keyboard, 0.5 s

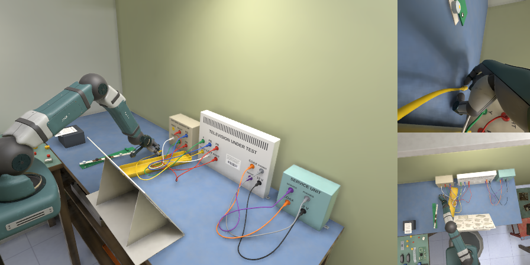R -175 719 1219, 65 74 17, -25 0 97, 14, tips 17 27 106, 17 67 108, 6 43 74. Base. Camera 720, 2 43 90, 100 -5 0

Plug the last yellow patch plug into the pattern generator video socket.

> d1 w2 x1 index 0 -1 0
